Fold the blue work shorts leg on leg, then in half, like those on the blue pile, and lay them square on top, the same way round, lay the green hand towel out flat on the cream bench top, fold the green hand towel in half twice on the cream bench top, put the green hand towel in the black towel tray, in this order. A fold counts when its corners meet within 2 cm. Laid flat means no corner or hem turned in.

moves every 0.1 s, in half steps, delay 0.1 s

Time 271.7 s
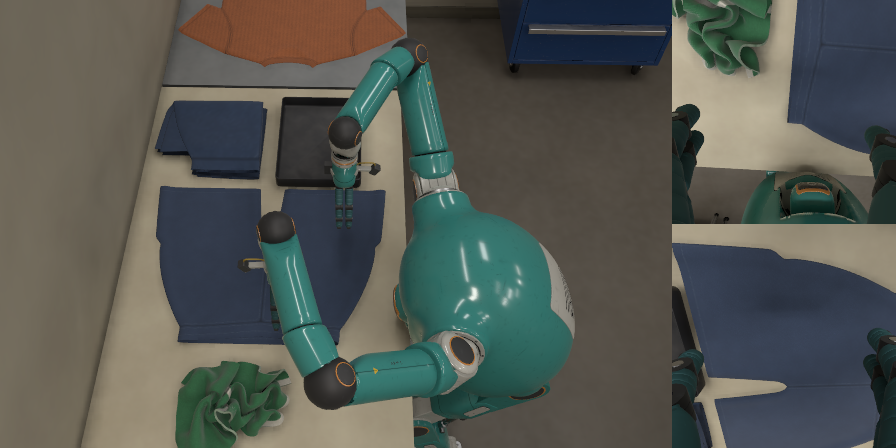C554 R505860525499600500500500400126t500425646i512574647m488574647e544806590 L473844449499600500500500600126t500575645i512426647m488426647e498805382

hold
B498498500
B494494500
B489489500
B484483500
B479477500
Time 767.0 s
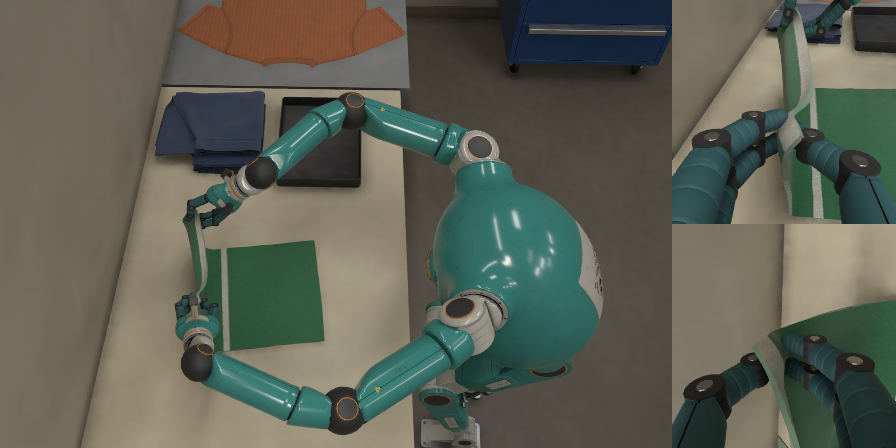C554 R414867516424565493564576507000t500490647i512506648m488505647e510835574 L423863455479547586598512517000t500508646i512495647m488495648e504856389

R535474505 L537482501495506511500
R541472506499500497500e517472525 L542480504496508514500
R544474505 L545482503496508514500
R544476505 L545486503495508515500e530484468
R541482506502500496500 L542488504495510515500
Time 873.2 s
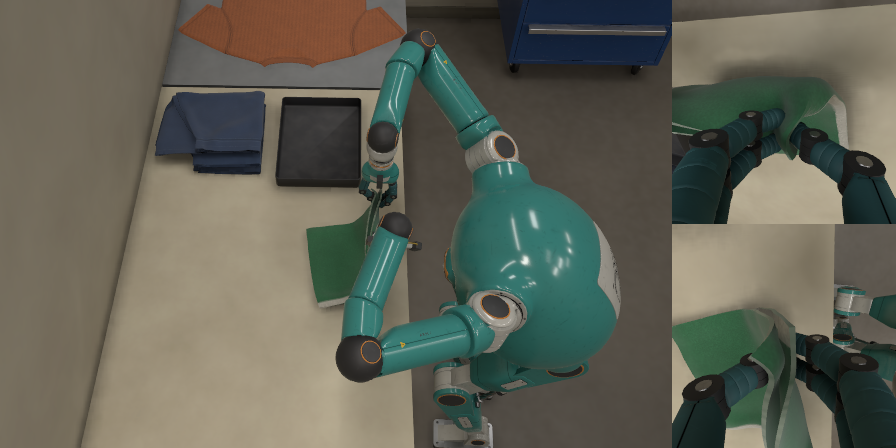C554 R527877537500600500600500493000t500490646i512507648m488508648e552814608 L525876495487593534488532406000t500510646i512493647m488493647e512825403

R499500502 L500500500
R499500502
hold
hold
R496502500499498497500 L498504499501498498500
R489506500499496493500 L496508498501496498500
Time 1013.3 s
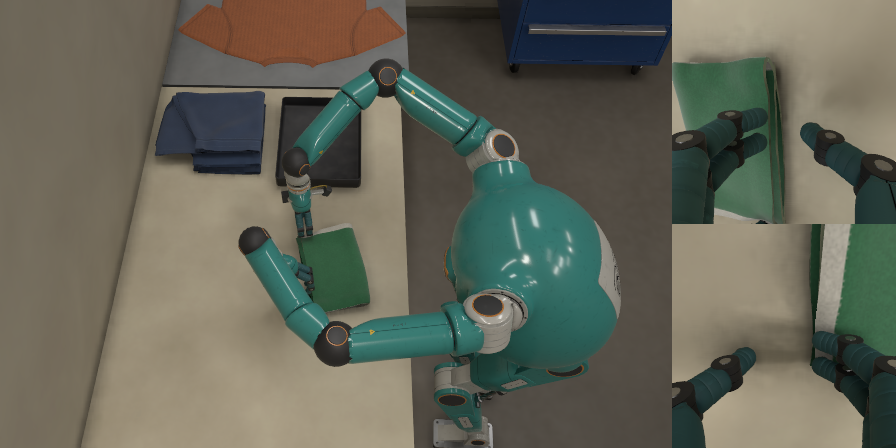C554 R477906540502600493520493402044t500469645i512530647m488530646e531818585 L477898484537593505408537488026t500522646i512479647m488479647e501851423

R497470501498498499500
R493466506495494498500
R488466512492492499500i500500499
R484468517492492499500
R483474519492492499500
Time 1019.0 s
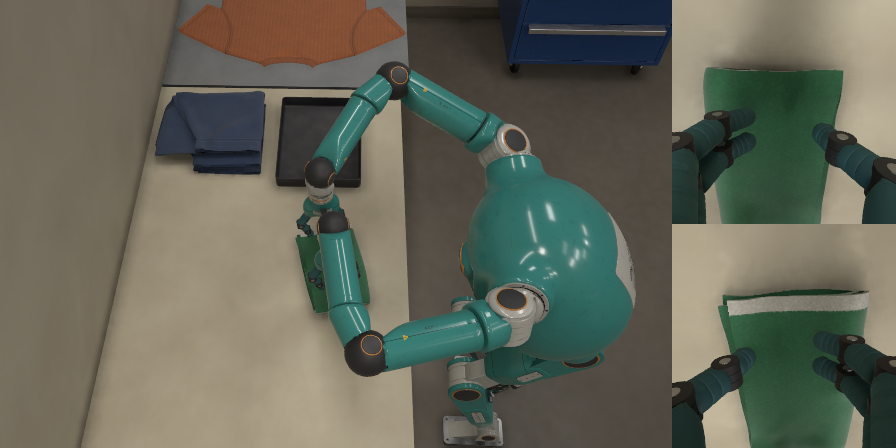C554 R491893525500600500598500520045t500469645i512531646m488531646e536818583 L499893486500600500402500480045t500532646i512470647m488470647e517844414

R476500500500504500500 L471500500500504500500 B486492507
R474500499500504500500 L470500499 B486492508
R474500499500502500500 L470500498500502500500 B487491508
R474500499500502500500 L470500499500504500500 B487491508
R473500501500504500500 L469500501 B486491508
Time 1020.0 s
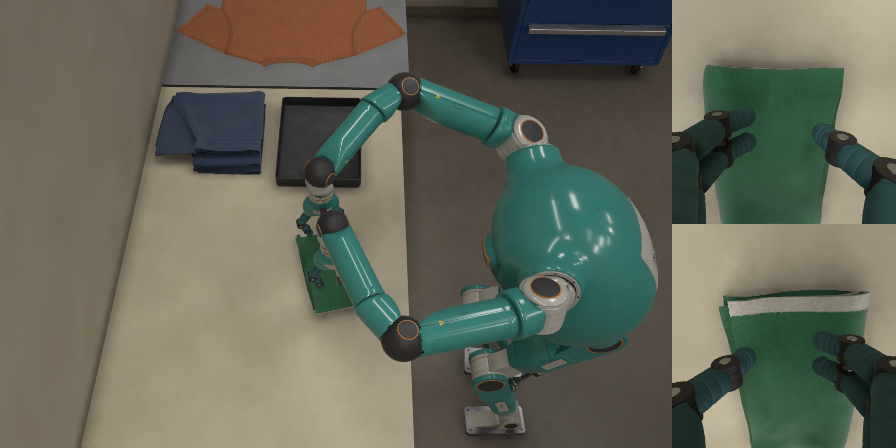C554 R491893526500600500598500520045t500469645i512531646m488531646e542823578 L499893487500600500402500479045t500532646i512470647m488470647e535844422

R479502497502502501500 L477500498500502500500 B489493506
R480500500502504501500 L477500498500502500500 B490493506
R481502503 L478500501500504500500 B490494506
R482500501500502500500 L480500500 B491494505
R486498498 L486500498 B493495504
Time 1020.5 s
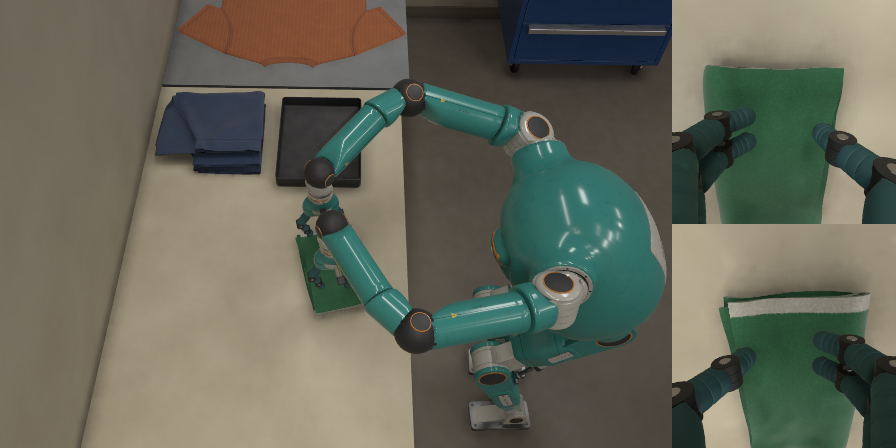C554 R491894526500600500598500520045t500469645i512531646m488531646e545826576 L499893486501600500402501480045t500532646i512470647m488470647e542844427

R487500499500502500500 L487500501 B494496503
R489502500 L487502501500502500500 B495497503
R494502499 L489500500 B496497503
R496500500 L494500499 B497498502
hold
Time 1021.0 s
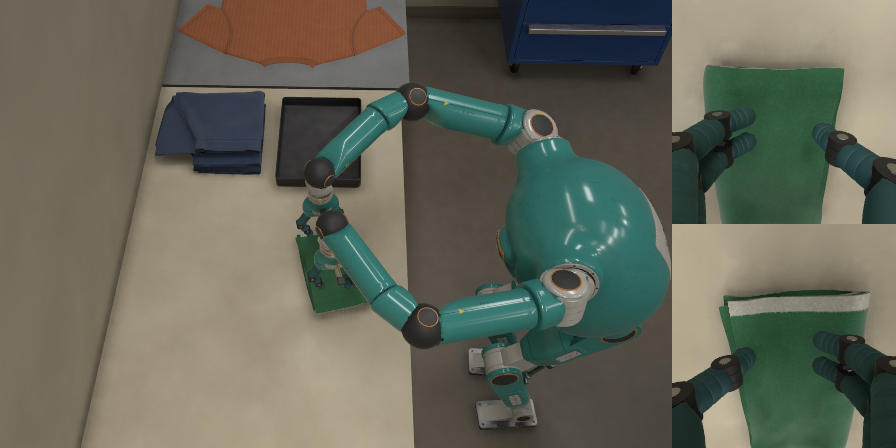C554 R491893525500600500598500520045t500469645i512531646m488531646e547827574 L499893486501600500402501479045t500532646i512470647m488470647e546844430

R498500499
hold
L498500499
hold
hold
R500504500 L500504500
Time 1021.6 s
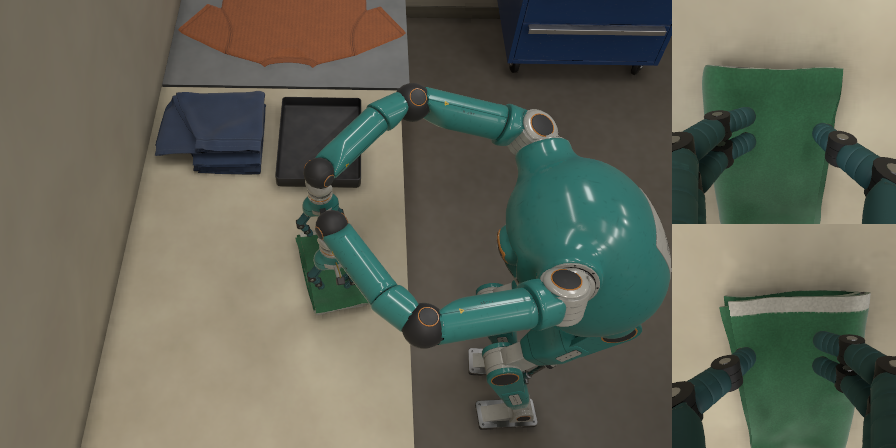C554 R491893526500600500598500520045t500469645i512531646m488531646e547827574 L499893486501600500402501479045t500532646i512470647m488470647e546845430

R500508500 L500508500
R500512500 L502512501
R502514501 L503514499
R503518499 L503518499
R502520501 L501520498
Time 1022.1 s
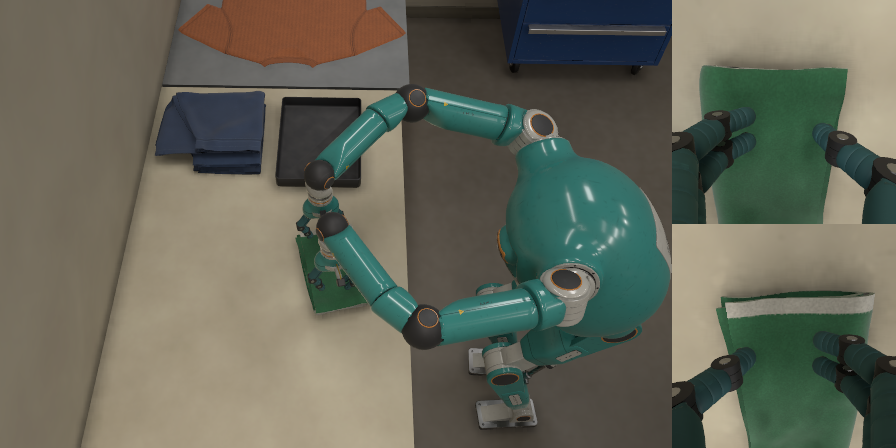C554 R491896526500600500598500520045t500469645i512531646m488531646e547828574 L499896486501600500402501479045t500532646i512470647m488470647e546846430

R502522501 L502522501
R502520501 L502520501
R503518499 L502518501
R501516498 L503516499
R500512500 L501512498
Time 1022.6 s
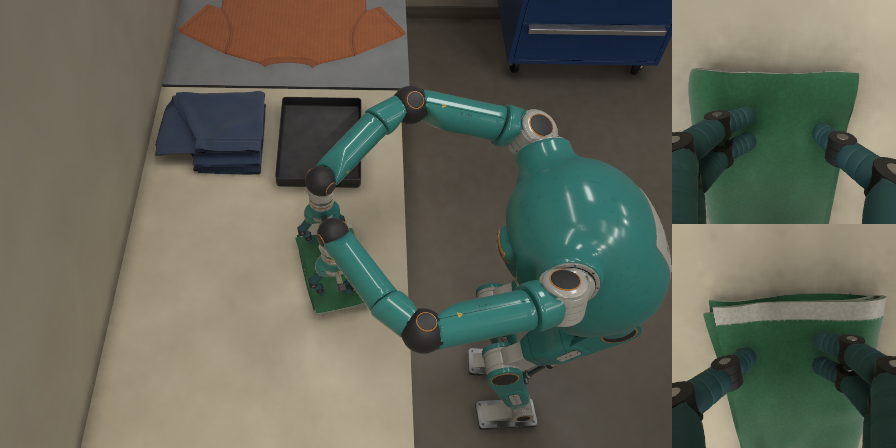C554 R492901526500600501598500520045t500469645i512531646m488531646e546831574 L499901486501600500402501479045t500532646i512470647m488470647e546849429

R500508500 L501508498501500503500
L500504500
hold
hold
hold
R500502500
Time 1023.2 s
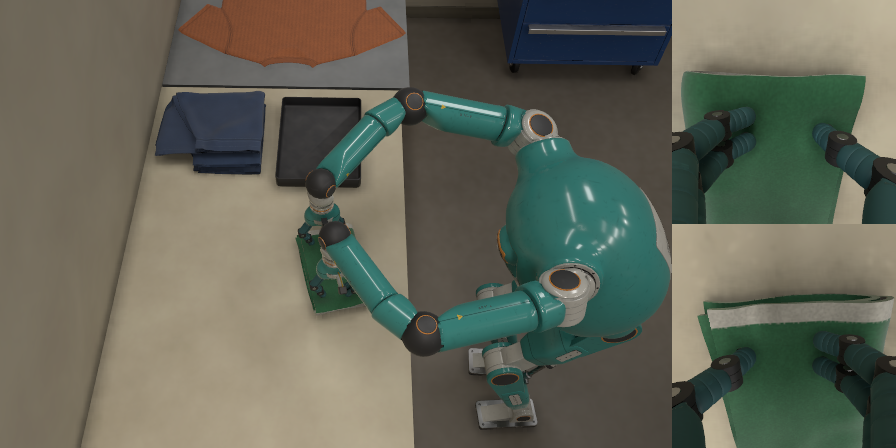C554 R492903525500600500598500520045t500469645i512531646m488531646e546832574 L499903486499600500402500479045t500532646i512470647m488470647e546850428

L500502500
R500504500 L500504500
hold
R500504500 L500504500
hold
R500504500 L500504500
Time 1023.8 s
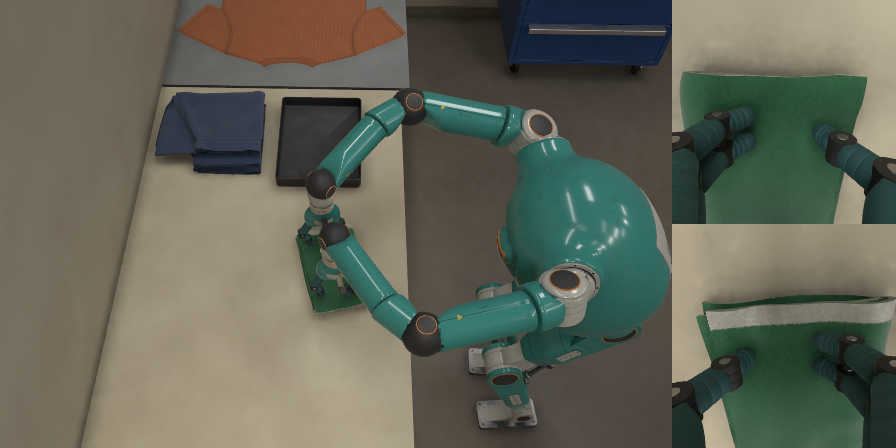C554 R492904526500600500598500520045t500469645i512531646m488531646e546832574 L499904486499600500402500479045t500532646i512470647m488470647e546850428

Ri500499500
Rm500499500
R500502500 L500502500
L500504500
R500504500 Lt500500499
hold
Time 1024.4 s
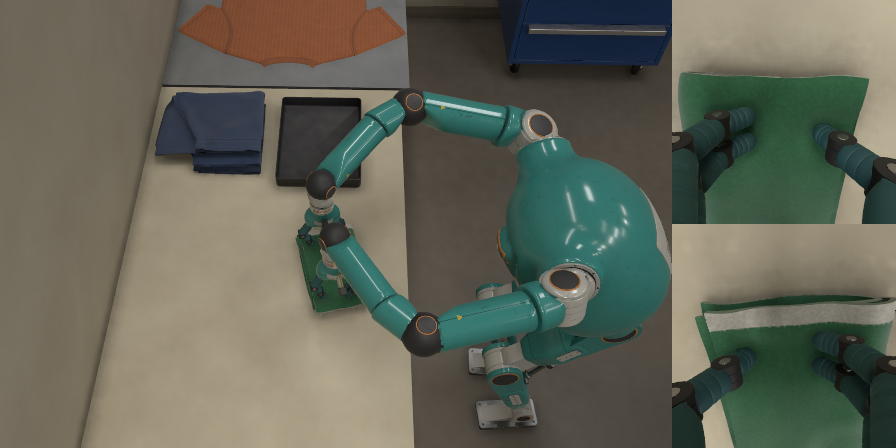C554 R492904526500600500598500520045t500468645i512531646m488530646e546832574 L500904486499600500402500479045t500532646i512470647m488470647e546850428

R500502500
Ri500500501
Lt500499500
L500502500
hold
Rm500501500
Lt500500501
Lm500499500
R503502499 L502502501i500499500
R504502500 L504502500
R506502501 L508502501
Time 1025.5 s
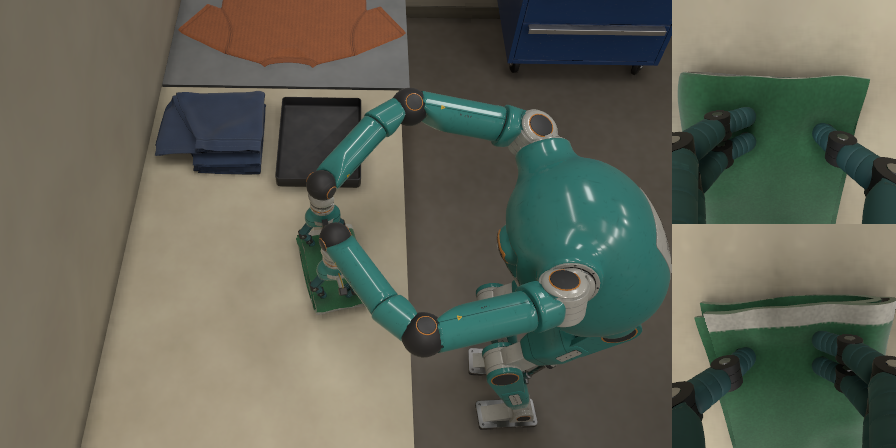C554 R492904525500600500598500520045t500468645i512530647m488530646e546832575 L500905486499600500402499479045t500532646i512470646m488470646e546851428

R508502501i500500499m500500501 L508502501t500499500
R510502502 L509502500
R508502501 L509502500
R508502501i500502500m500501500 L508502501
R508502501 L508502501
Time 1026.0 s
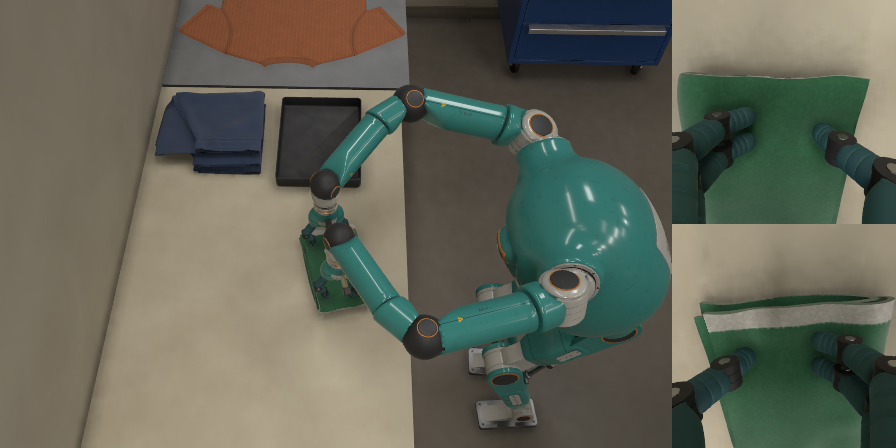C554 R494905526500600500598500520044t500468645i512529646m488530647e546831576 L502905486499600500402499479045t500532646i512470646m488470646e547851427

R505502502m500502500 L506502501
R504502502 Lm500499501
Rt500500501i500502501 Li500499501
hold
Rm500502500 Lt500499499
Lm500499500
R502502501 L502502501i500499500
R508502501500502500500t500501499 L506502501500502500500
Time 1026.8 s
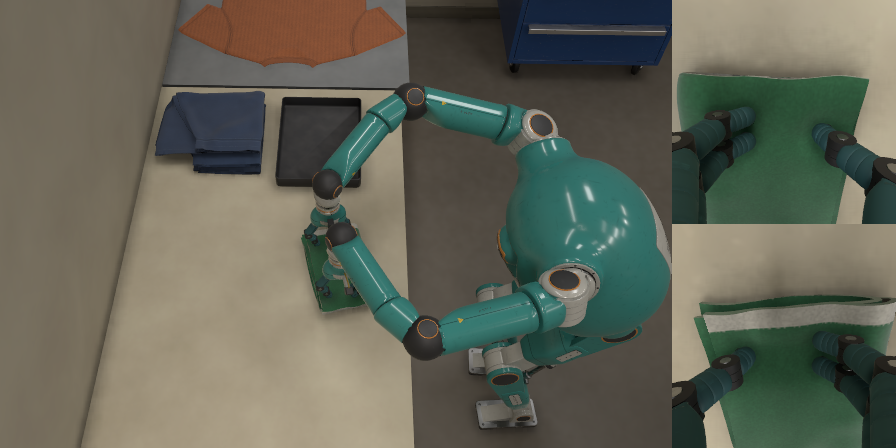C554 R495905526500600500598500520045t500468646i512531647m488530647e547831577 L503905487499600500402500479045t500531645i512470647m488469647e547851426

R512502503 L509502500
R514502504500502500500 L511502500500502500500
R514502502500504500500 L510502502501504498500
R516502503 L510502502i500499500
R518502504500504500500 L514502502500504500500
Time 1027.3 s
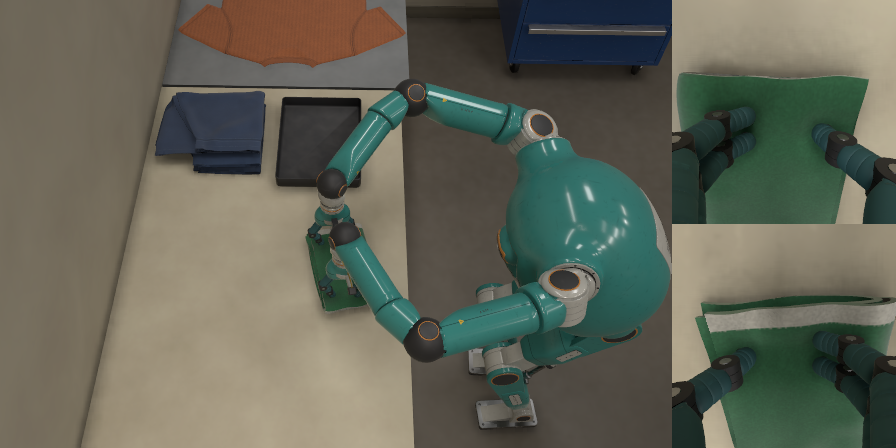C554 R498905526500600500598500518045t500469645i512531647m488531647e547829580 L505905487500600500402500482045t500531645i512470647m488469647e547851425

R520502505 L516502503t500500501
R523502504500504500500 L514502502500504500500m500499500
R523502504500506500500t500499500 L514502502498506499500
R523502504 L516502503498506499500
R522502505501504498500 L516502503500504500500
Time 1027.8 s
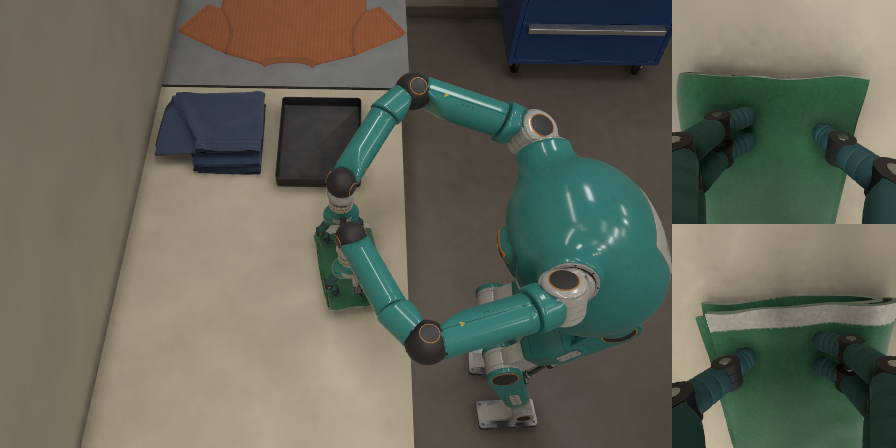C554 R504905527499600500599501515045t500469645i512531647m488531647e549827583 L509905487500600500401500485045t500532646i512470647m488470647e548851424

R523502504501506498500 L517502501500504500500m500499500
R524502504m500501500 L517502501500504500500
R524502504500504500500 L516502503501504498500
R524502504500506500500 L518502504501506498500
R524502504498506499500t500500501m500501501 L519502502500506500500t500500499
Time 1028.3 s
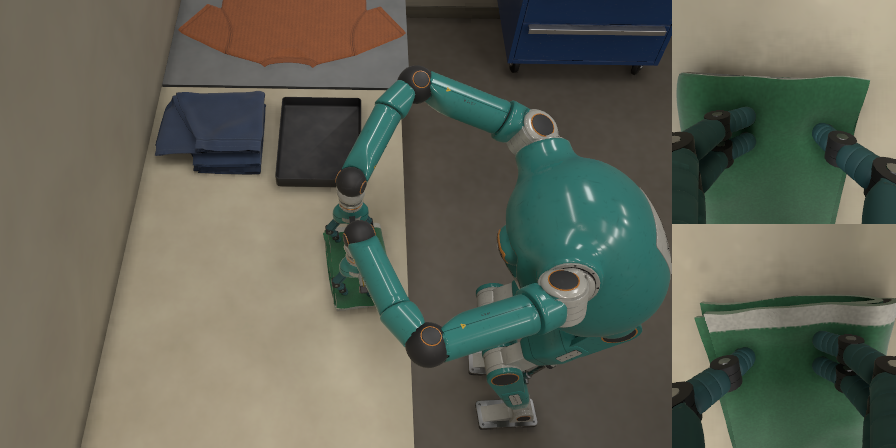C554 R510905528500600500599500511045t500468645i512531647m488531646e550825587 L514905488500600500401500489045t500532646i512470647m488469647e548851422

R524502504498504499500i500501500 L518502504500504500500
R523502504500504500500t500501501 L516502503500504500500
R523502504500504500500t500501500 L516502503500506500500
R523502504501504498500m500501500 L514502502
R520502505501504498500 L514502502501504498500
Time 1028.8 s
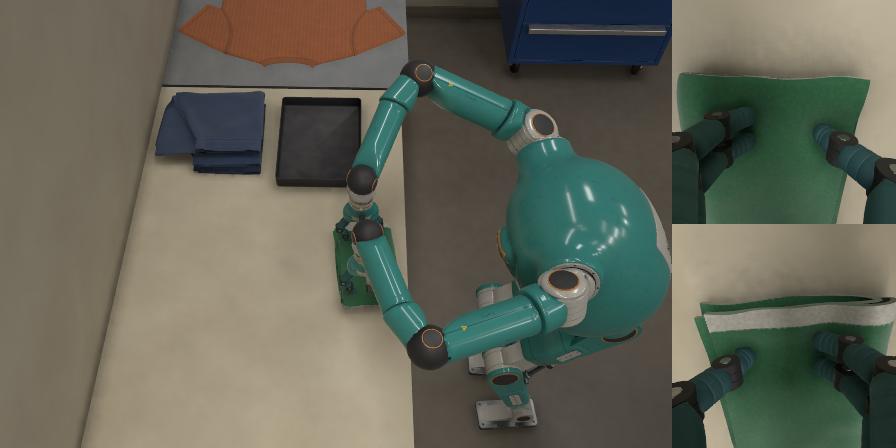C554 R516905529500600500600500506045t500468646i512530646m488530647e552823590 L519905489499600500400499494045t500532645i512470647m488469647e549851421

R520502505500504500500 L514502502501504498500
R521502503500504500500 L514502502500504500500
R518502504500504500500 L513502501i500498500
R516502503500504500500t500500499 L512502503500504500500t500499501
R514502502 L510502502
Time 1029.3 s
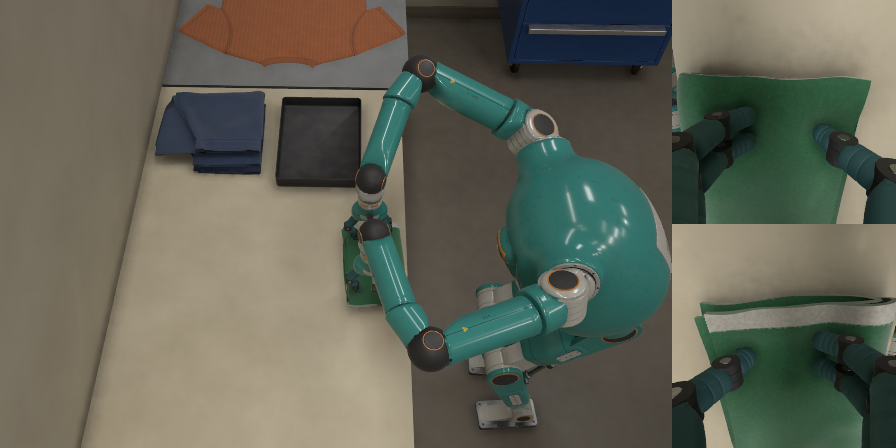C554 R522905529500600500600500503045t500469646i512530646m488530647e553821592 L522905489500600500400500497045t500532645i512470647m488469647e549851420

R513502501501504498500 L510502502
R510502502 L506502501500502500500i500499500
hold
L502502501
hold
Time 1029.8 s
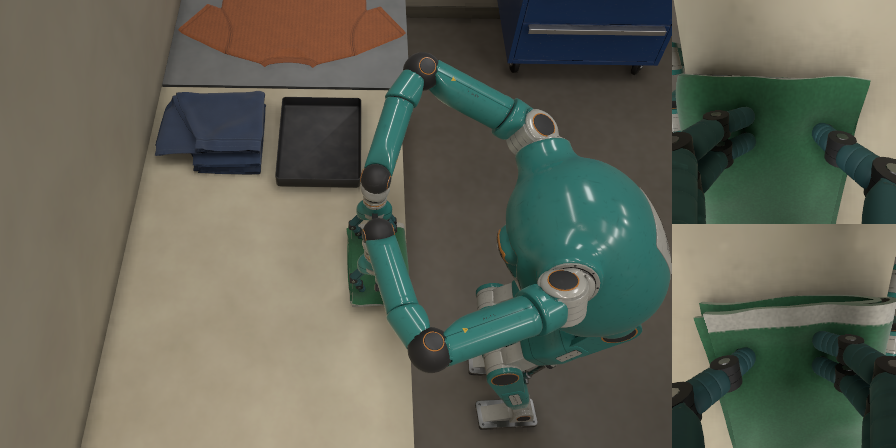C554 R525905530500600500600500500045t500468645i512530646m488530647e554820593 L524905490500600500400500500045t500532646i512469646m488469647e549851420

Rt500500501
R502502501 L502502501
R504502500 L504502500t500500499
R508502501t500501500i500502501 L509502500i500499500
R513502501m500501500 L511502500i500499500
R514502502 L513502501i500500501
R514502502 L514502502t500499500i500500501
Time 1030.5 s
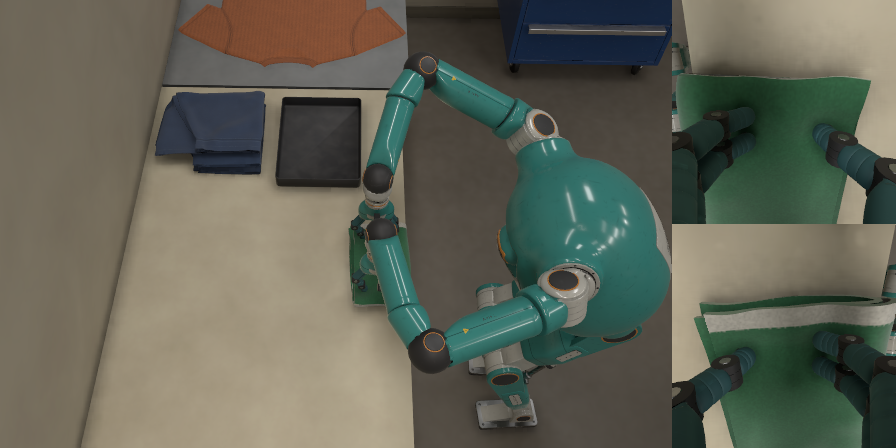C554 R526905530500600500600500500045t500468646i512531647m488530647e554820594 L526905490500600500400500500046t500532645i512469646m488469647e550851419

R515502500i500501500 L515502500
R515502500 L515502500
R515502500 L515502500i500499500
R517502501 L517502501
R517502501 L517502501
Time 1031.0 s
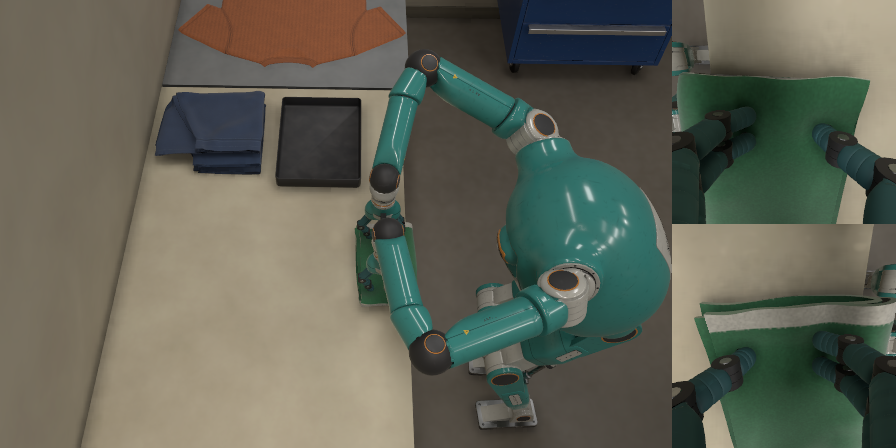C554 R530905530500600500600500500045t500469646i512531647m488530647e555819595 L530905490500600500400500500045t500532645i512470647m488469647e550852418

R515502500 L515502500
R515502500 L513502499t500499501
R515502500 L513502499i500499500
R513502501 L513502499
R510502502 L511502500
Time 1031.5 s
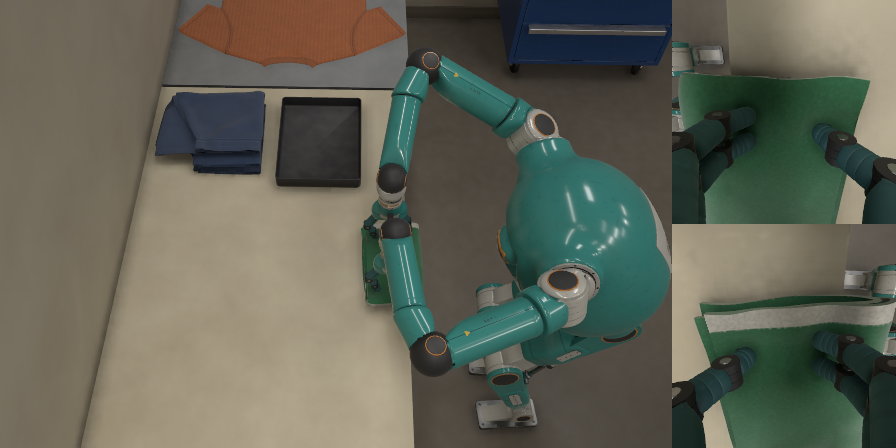C554 R535905530500600500600500500045t500469646i512531647m488530647e556818595 L534905490500600500400500500045t500531646i512470647m488469647e550852417

R506502501 L506502501
hold
Lt500500499
hold
Rt500499500i500501500
L500500500
R500498500 L500498500
R500494500 L500494500
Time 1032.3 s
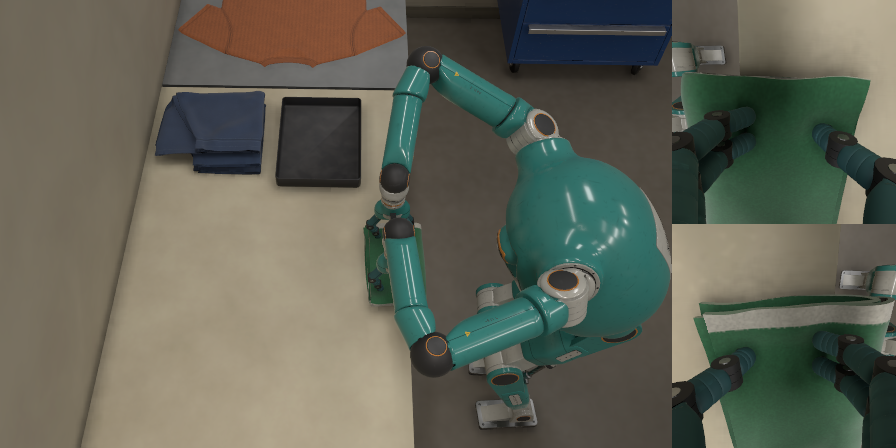C554 R536905530501600500600499500045t500468646i512530647m488530647e556818596 L536905490500600500400500500045t500532645i512470647m488469647e551852417

R500492500 L500492500
R500488500t500501500 L500488500
R500482500 L500482500m500501500
R500476500i500499500m500499500 L499476502
R500474500i500499500 L497474501
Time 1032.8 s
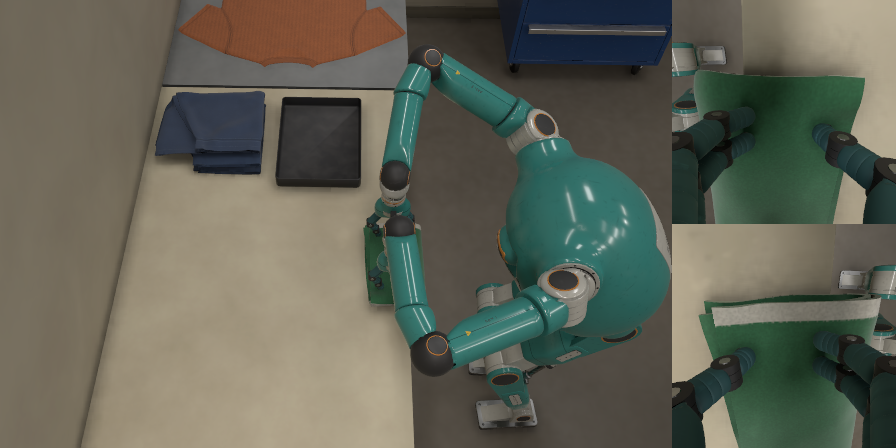C554 R536902530501600500600499500045t500468646i512531647m488531647e557817596 L536902490500600500400500500045t500531645i512469647m488469647e551850417

R498474499 L500474500
R498476499 L500476500
R500482500 L500482500
hold
R500498500
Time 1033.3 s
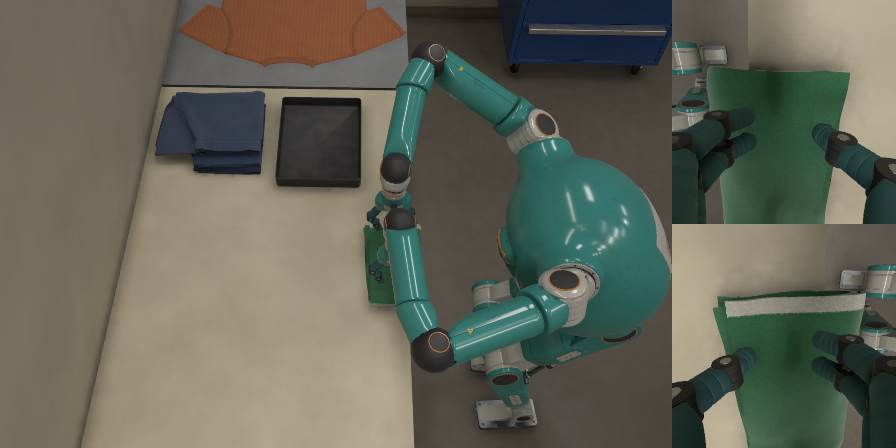C554 R536895530500600500600500500044t500469646i512530647m488530647e558814597 L536896490500600500400500500045t500531645i512469647m488470647e551847418

hold
hold
L500500500 B497500500
B487500500
B473500500
B459500501
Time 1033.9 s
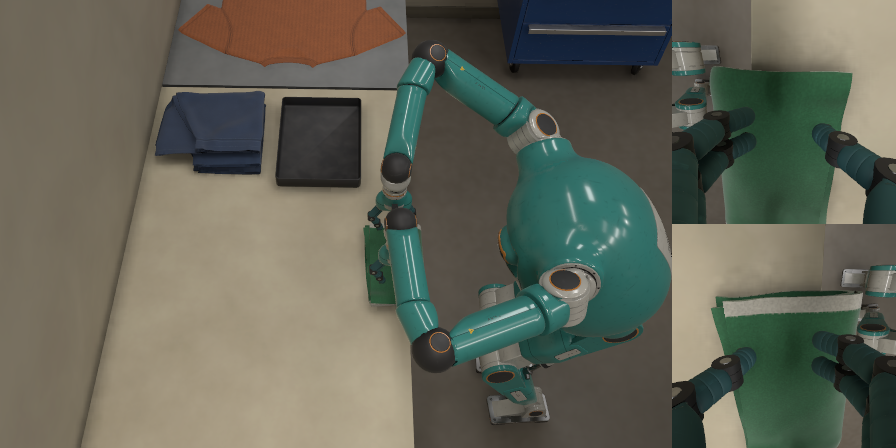C554 R537896530501600500600499500044t500469646i512530647m488530647e561814597 L537896490500600500400500500045t500531645i512469647m488470647e553847418

B449499501
B443499501
B441500501
B443500501
B449499501
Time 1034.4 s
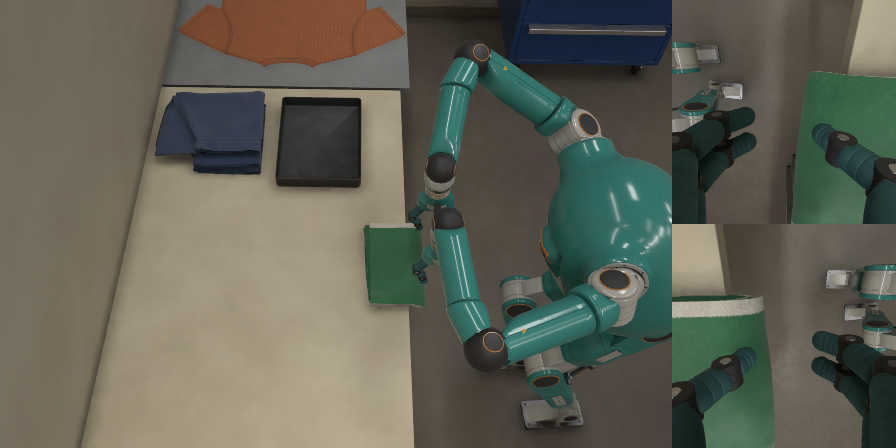C554 R566895530501600500600499501044t500469646i512530647m488530647e588814597 L566895490500600500400500499045t500531645i512469647m488470647e581847417

B457499500
R497502501500500500500 B468500500
B482500500
hold
R493504501
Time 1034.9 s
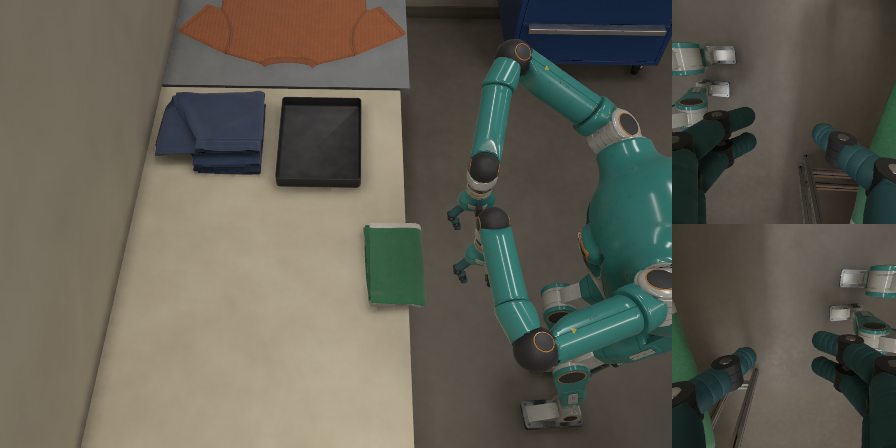C554 R588895530500600500600500501044t500469646i512530647m488530647e609814597 L588895490499600500400499499045t500531645i512469647m488470647e602847417

hold
hold
hold
hold
hold
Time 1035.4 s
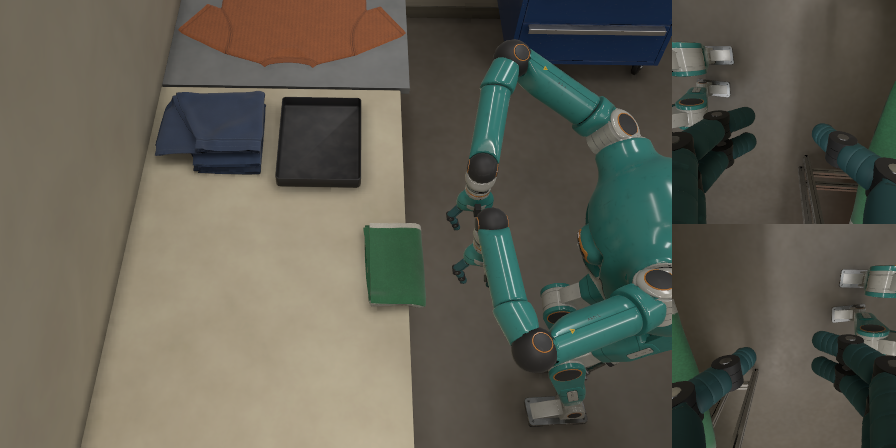C554 R587895530500600500600500501044t500469646i512530647m488530647e609814597 L587895490500600500400500499045t500531645i512469647m488470647e602847417

R496502500500500504500t500498500i500502500m500502500 L496502500500500504500t500503500i500498500m500497500
R494504499500500509500t500489500i500511500m500511500 L493504501500500509500t500511500i500489500m500488500
R489506500500500515500t500488500i500512500m500512500 L487506499500500515500t500511500
R482508501500500520500 L483508499500500520500
R479510502499500526500 L478512499500500524500
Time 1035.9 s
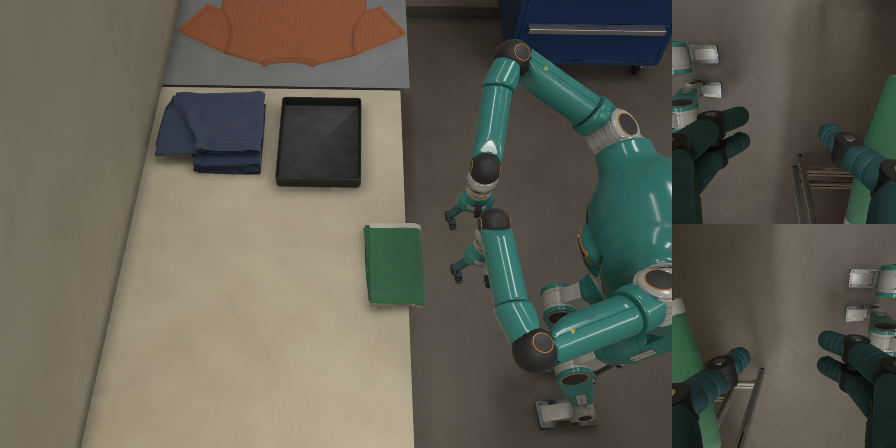C554 R585896530494600500600506501059t500461646i512537647m488537647e609813597 L585896490493600500400493499060t500539645i512462647m488462647e602847417

R478512501500500529500 L476514500500500529500
R476514500499500530500 L476512500499500530500
R476514500499500530500 L475512502499500530500
R475514502499500530500 L473514501501502531500
R475514502500500529500e495498487 L476514500502502529500
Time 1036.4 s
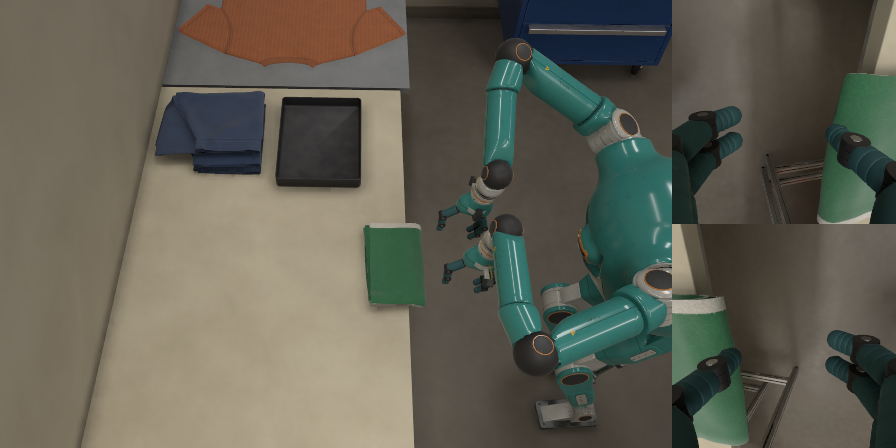C554 R578899530467595500595533500068t500457646i512542647m488542647e610812596 L578899490467594499406467499067t500543645i512458647m488458647e603848416

R476514500500500529500e493500481 L476512500500500529500
R476514500499500530500 L475514502499500530500
R475516502499500530500 L473514501499500530500
R475514502499500530500 L473514501500500529500
R476514500499500530500 L474514499500500529500
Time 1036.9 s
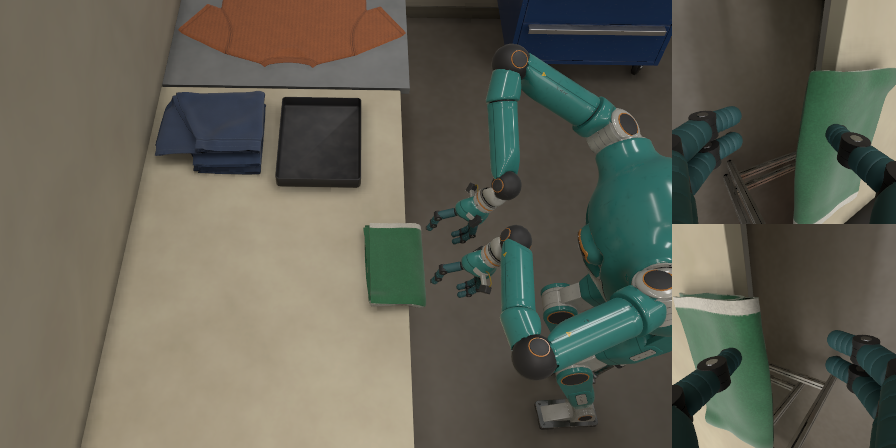C554 R571903531442582500582558500068t500457646i512542647m488542647e607814593 L570903490442581500419442500067t500543645i512458647m488458647e603852416

R476514500499500530500e481528474 L476514500499502530500
R476514500499500530500 L475514502501502531500
R476514500500500529500 L476514500502500529500
R478514501501500527500 L476512500501500527500
R480510500500500524500 L480512500499500522500
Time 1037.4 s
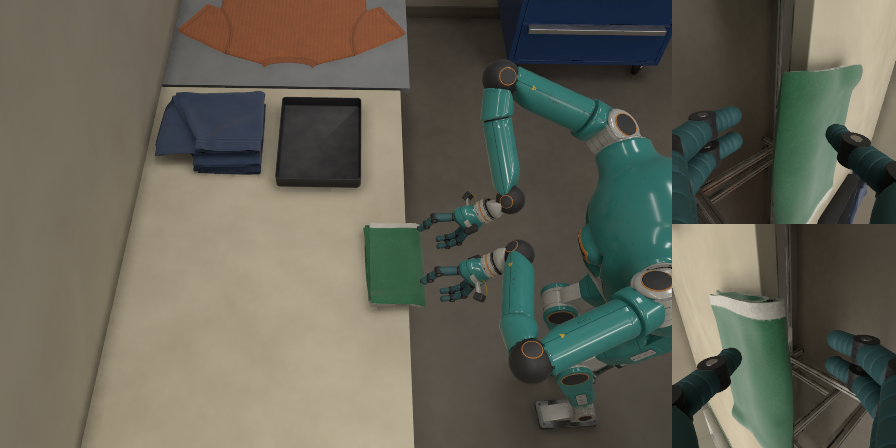C554 R563906531422562500562578500068t500457646i512542647m488542647e602823587 L563906490422562500438422500067t500543645i512458647m488458647e602859416

R485508500499500517500e490520484 L487508501499500517500
R491506500500500511500 L491506500501500513500
hold
R500502500501500503500
hold
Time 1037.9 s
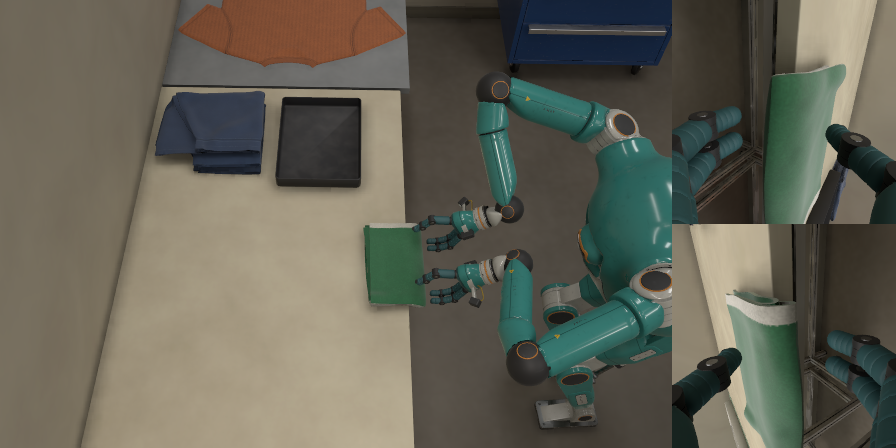C554 R560908531414551500551586500068t500457646i512542647m488542647e599828584 L559908490413550500450413500067t500543645i512458647m488458647e602863417

hold
hold
hold
R497500501
hold
hold
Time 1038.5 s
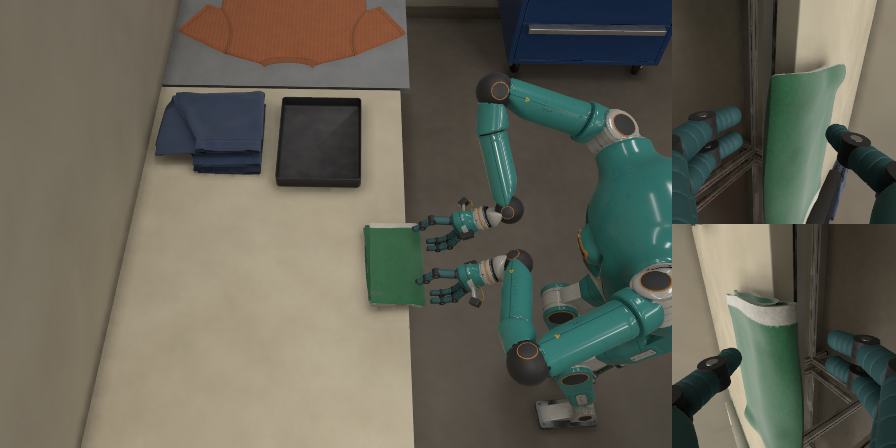C554 R559908531413550500550587500068t500457646i512542647m488542647e599828584 L559908490413550500450413500067t500543645i512458647m488458647e602863417

hold
R497502501 L496502500
R494502499 L491504500
R489504500 L489508500
R487504499 L487508499
R485504500 L482508501
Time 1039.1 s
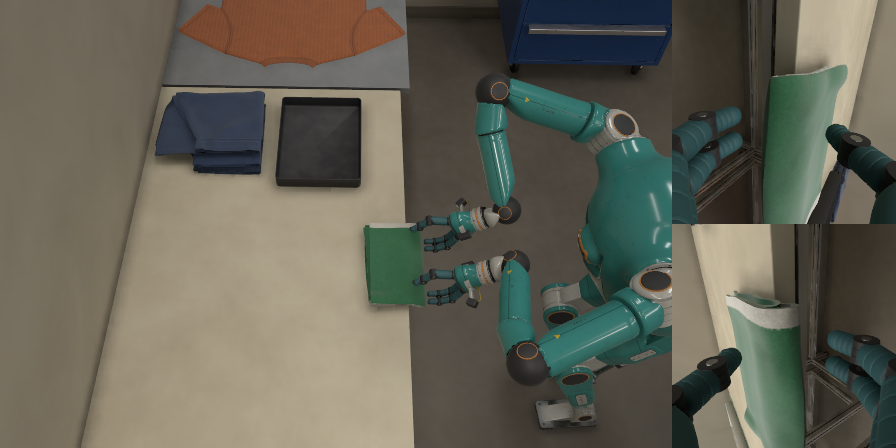C554 R558909531413550500550587500068t500457646i512542647m488542647e599829584 L557909490413550500450413500067t500543645i512458647m488458647e602863417

R480502500 L478506501
R478502499 L476502500
R478500499e501496498 L476500500
R478500501 L476500500
R478500501 L476500500
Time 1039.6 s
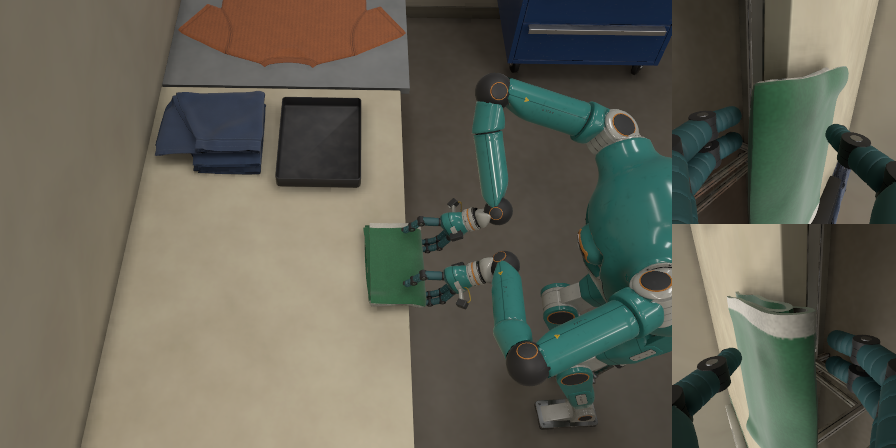C554 R553909531413550500550587500068t500457646i512542647m488542647e599829584 L551910490413550500450413500067t500543645i512458647m488458647e602863418

R480500500 L480500500
R483500499 L482498501
R487500501 L487498501
R491500500 L491500500
L496500500
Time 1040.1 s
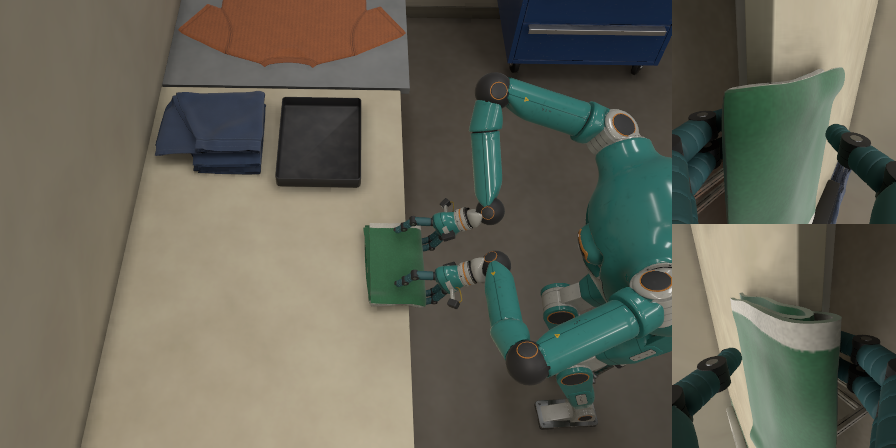C554 R547909531413550500550587500068t500457646i512542647m488542647e599829585 L546910490413550500450413500067t500543645i512458647m488458647e602863418

hold
R500500500
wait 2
R500498500 L500498500
R500494500 L500494500
R500490500 L500490500e498486499
R500488500 L500486500
R500484500e505482498 L502484501
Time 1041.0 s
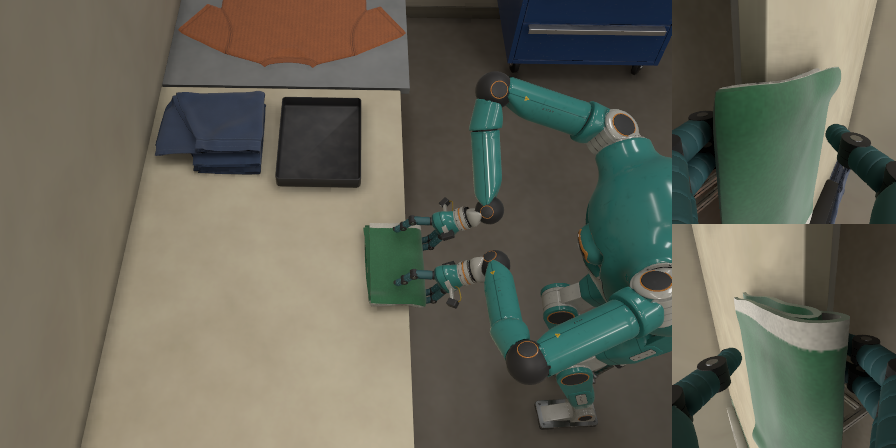C554 R547908531413550500550587500068t500457646i512542647m488542647e599829585 L545909490413550500450413500067t500543645i512458647m488458647e602861418

R500482500 L500482500
R500482500 L501480498
R500480500 L500480500
R500480500499502497500 L499480502
R498482499500500496500 L498480499499502497500
